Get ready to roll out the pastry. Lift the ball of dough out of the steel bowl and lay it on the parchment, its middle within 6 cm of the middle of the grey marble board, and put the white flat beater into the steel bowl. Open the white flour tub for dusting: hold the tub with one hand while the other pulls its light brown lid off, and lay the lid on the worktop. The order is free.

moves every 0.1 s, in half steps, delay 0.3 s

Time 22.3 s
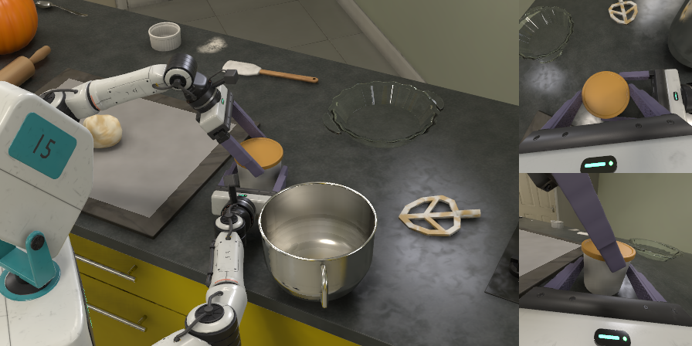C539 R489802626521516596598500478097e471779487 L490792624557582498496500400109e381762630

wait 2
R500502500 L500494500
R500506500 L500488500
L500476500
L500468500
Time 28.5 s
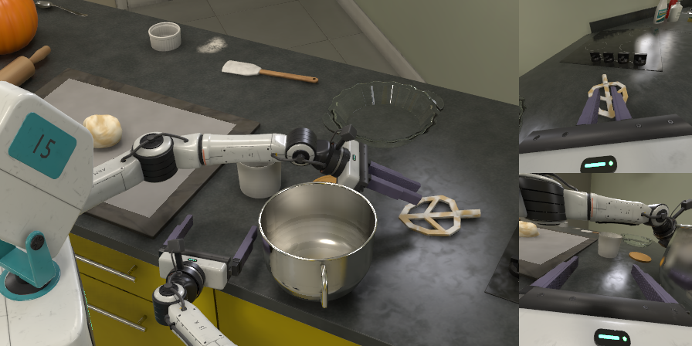C539 R470799576530515594595500470128e487777448 L573801591589546493492500400027e438773597

L510526500500498500500
L506512501
hold
hold
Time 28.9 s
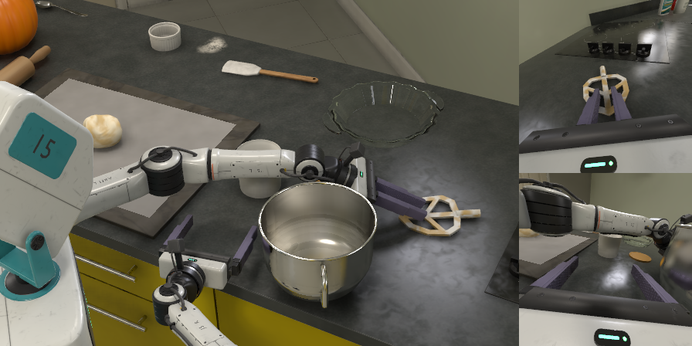C539 R470799576530515594595500470128e487777448 L576809591588547494494500400027e441777592

hold
L499500498
L497502500500500500473
hold
hold
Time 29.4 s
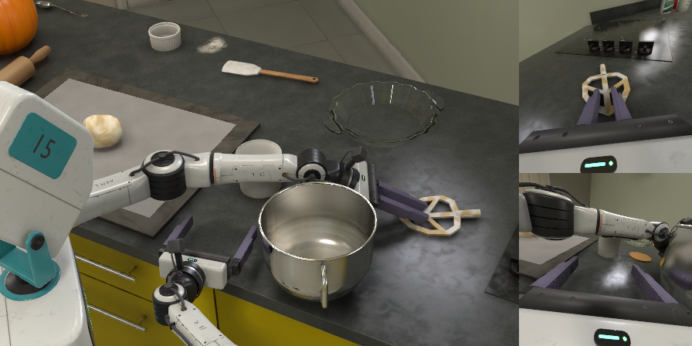C539 R470799576530515594595500470128e487777448 L576810591588547495494500400027e442777592

hold
hold
hold
L500496500
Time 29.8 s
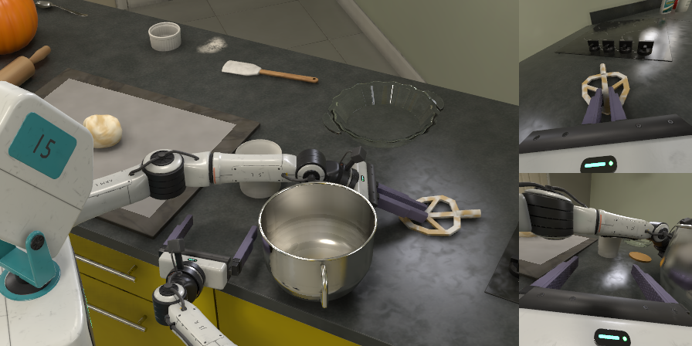C539 R470799576530515594595500470128e487777448 L576810591588547495494500400014e441777592

L498472501
L494442502
L485412503
L476400505500500500500
L471394508
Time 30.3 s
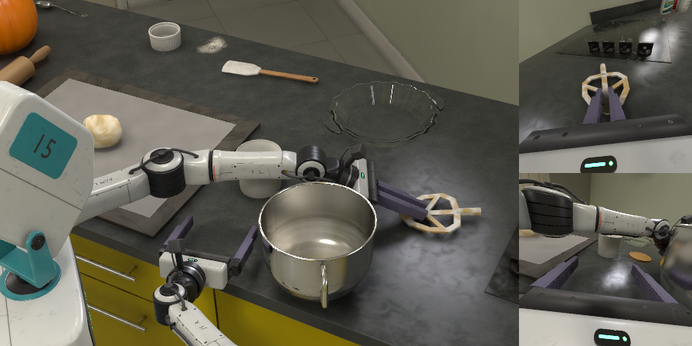C539 R470799576530515594595500470128e487777448 L576804591588547495494500400014e441774593

L473394507
L473394507500500500500
L472396506500500503500
L467404499
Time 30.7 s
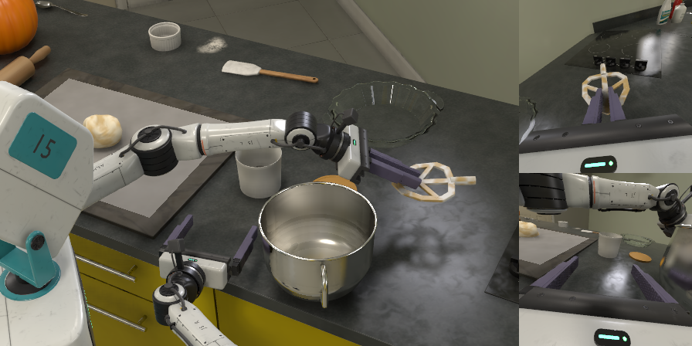C539 R470799576530515594595500470128e487777448 L570782593588548495494500400014e436762598

L461416491500500503500
L453432480501500504500
L445446466500500507500
L436462453501500509500
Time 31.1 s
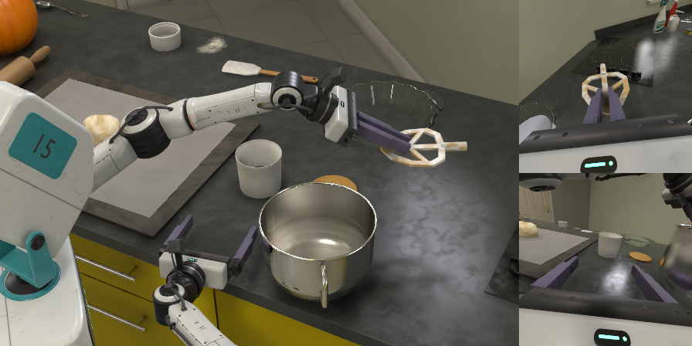C539 R470799576530515594595500470128e487777448 L562761593587550495495500400014e433752599

L426476440500502510500e457460522
L420486435499502513500
L418490431501500514500
L418492429501500514500
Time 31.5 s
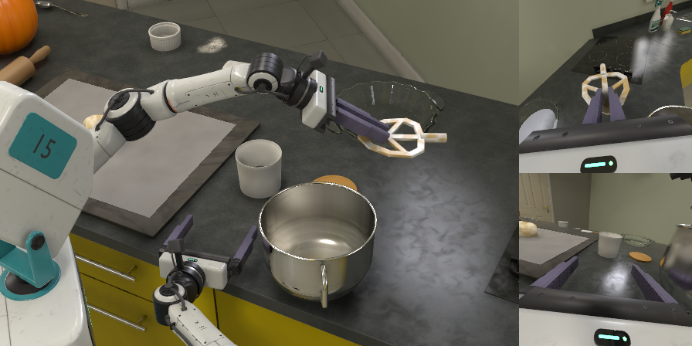C539 R470799576530515594595500470128e487777448 L546752581583556496494500400014e424743603

L417494427499500513500
L415492428499500513500
L417492427501500514500
R500500500 L419492426499502516500
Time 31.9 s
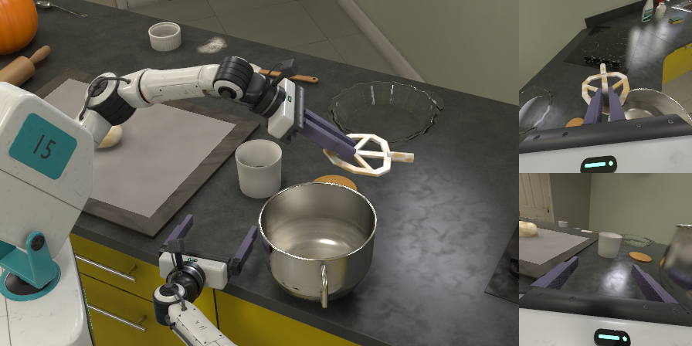C539 R470799576530515594595500470128e487777448 L530751568578563496495500400014e417736605

L422492431499502513500
L439492448500500510500
L461494464500500507500
L481498481
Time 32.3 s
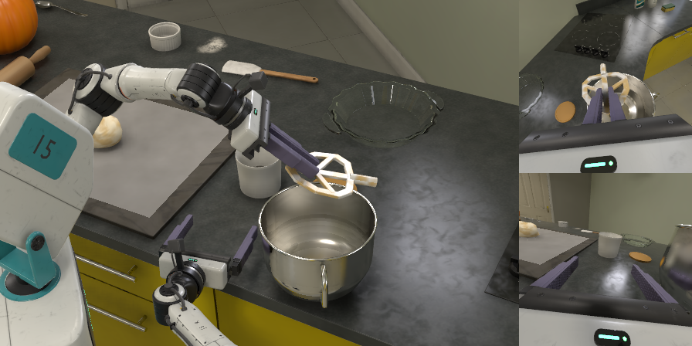C539 R470799576530515594595500470128e487777448 L513749553571570496495500400014e413730602

hold
hold
hold
L502524499500500510500e507498492
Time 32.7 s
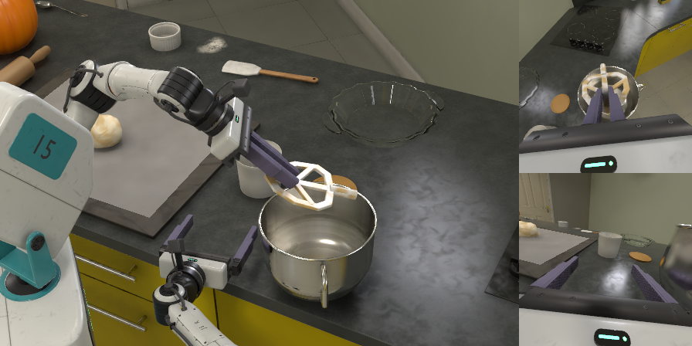C539 R470799576530515594595500470128e487777448 L507748548569573497495500400014e413728601

L503550498500500520500
L505574496502500526500
L502590499502500530500
L497600500501498529500
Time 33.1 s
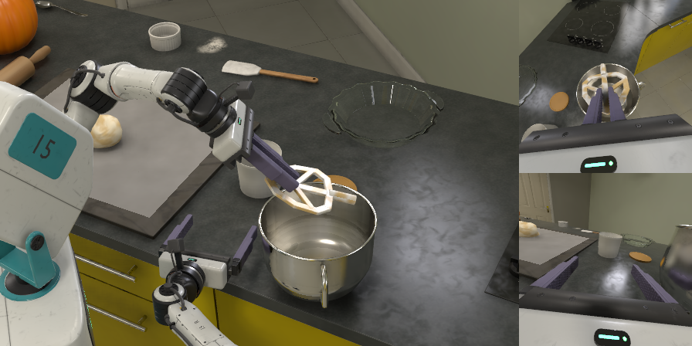C539 R470798576530515594595500470128e487777448 L508754548563578497495500400014e415728599

L493602498500498524500
L490596500501500519500
L488580501501500512500
L488558501501500504500
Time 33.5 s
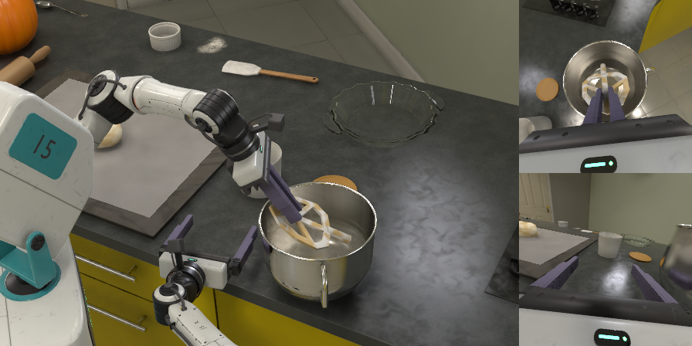C539 R470799576530515594595500470128e487777448 L507775548545589498496500400014e423734597

L490536500500500503500
L496516501e497498502
L498504501500500500500e497494500
hold
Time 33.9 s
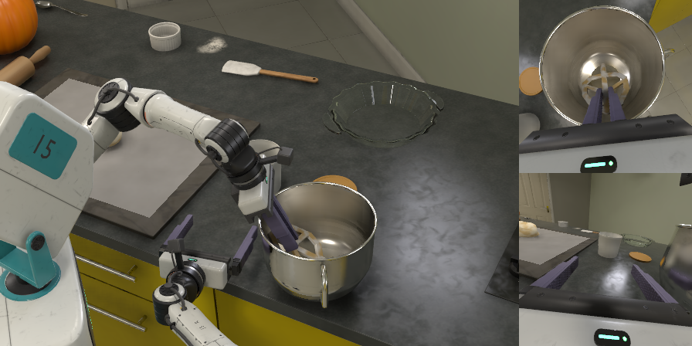C539 R470799576530515594595500470128e487777448 L505789548540592498496500400014e424739600

hold
L500502500500500503514
hold
hold
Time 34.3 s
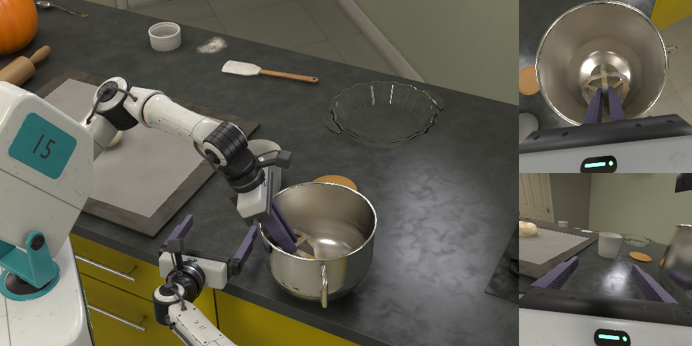C539 R470799576530515594595500470128e487777448 L505789548540592498495500400014e424738600

hold
hold
hold
L500494500
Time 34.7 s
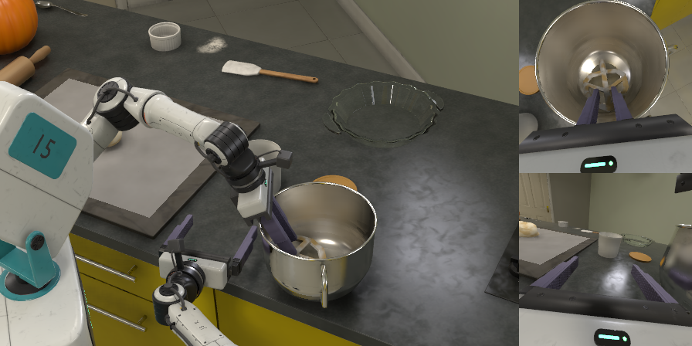C539 R470799576530515594595500470128e487777448 L505789548539592498495500400028e424738600

L499472498
L497442500
L498416501
L496400501500500500540
L476402500500500500540
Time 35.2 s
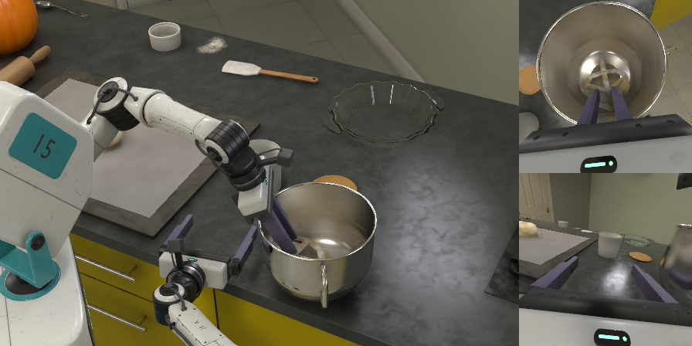C539 R470799576530515594595500470128e487777448 L505785547539592498495500400028e423736598

L457412502500500500540
L455436503502500499540
L465460503500500500540
L481482501501500502540
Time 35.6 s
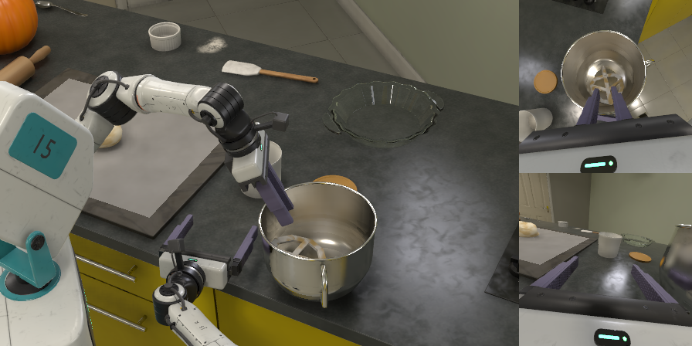C539 R470799576530515594595500470128e487777448 L500762548539592498495500400032e420729595

L496496501501500502540
L500502497500500500540
L500502500500500500540
L500500500500500500532
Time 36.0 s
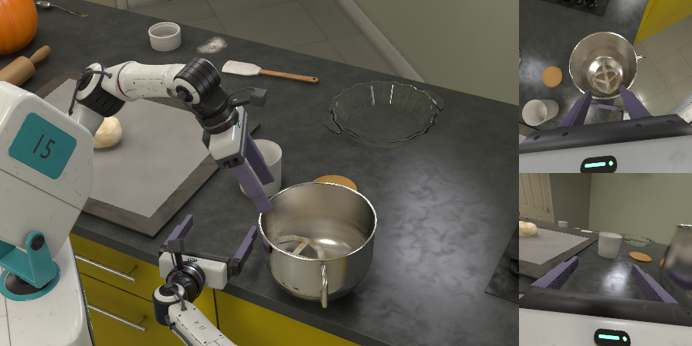C539 R470799576530515594595500470128e487777448 L495757548539592498495500400068e417726595

hold
L500500500
hold
hold
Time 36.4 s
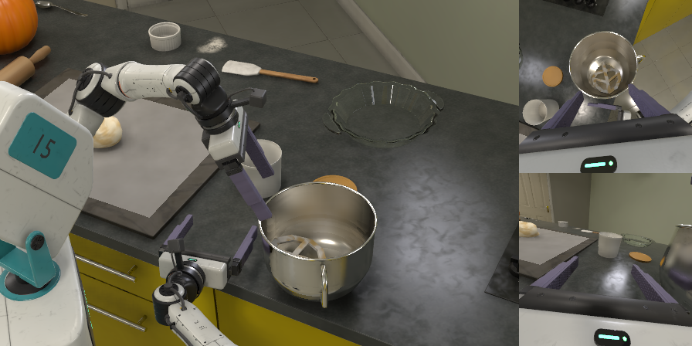C539 R470799576530515594595500470128e487777448 L495757548539592498495500400112e417726595

hold
hold
hold
hold
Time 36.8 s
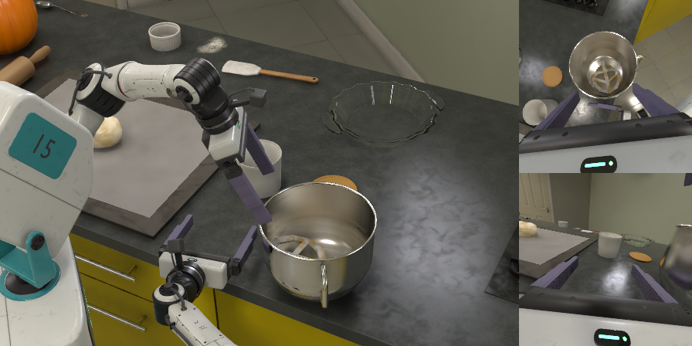C539 R470799576530515594595500470128e487777448 L495757548539592498495500400128e417726595

hold
hold
hold
hold
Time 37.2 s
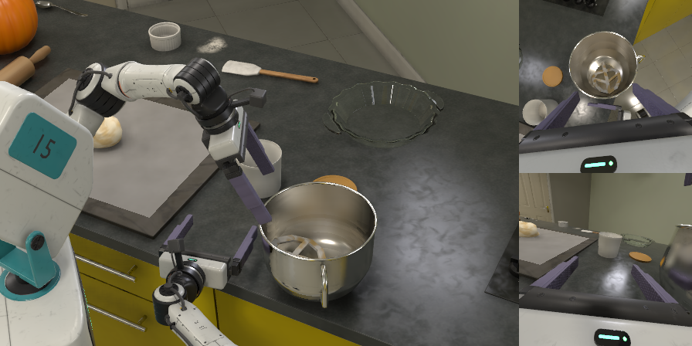C539 R470799576530515594595500470128e487777448 L495757548539592498495500400128e417726595

hold
hold
hold
hold
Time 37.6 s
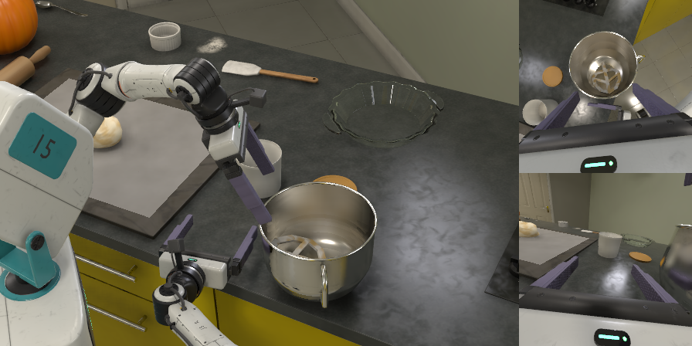C539 R470799576530515594595500470128e487777448 L495757548539592498495500400128e417726595

done
